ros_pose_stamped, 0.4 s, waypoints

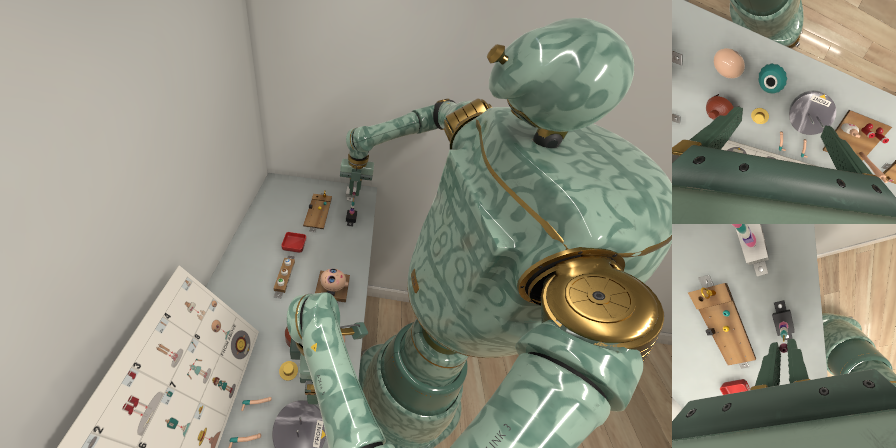R 265 -457 983, 0 0 -100, -99 14 0, 12. L 371 178 1006, -1 0 -100, 0 100 0, 110. Base. Camera 359 430 1675, -3 -72 -70, -100 -1 5
right_pose: {position: {x: 0.2647, y: -0.4571, z: 0.9831}, orientation: {x: -0.657, y: 0.754, z: 0.002, w: 0.000}}
right_gripper: {position: 0.0117}
left_pose: {position: {x: 0.3713, y: 0.1779, z: 1.0058}, orientation: {x: 0.000, y: -1.000, z: -0.002, w: 0.004}}
left_gripper: {position: 0.1100}
base: {forward: 0.0000, left: 0.0000, turn_left: 0.000}

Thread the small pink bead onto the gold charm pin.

right_pose: {position: {x: 0.2651, y: -0.4572, z: 0.9767}, orientation: {x: -0.656, y: 0.754, z: 0.002, w: 0.000}}
right_gripper: {position: 0.0000}
left_pose: {position: {x: 0.3714, y: 0.1778, z: 1.0057}, orientation: {x: 0.000, y: -1.000, z: -0.002, w: 0.004}}
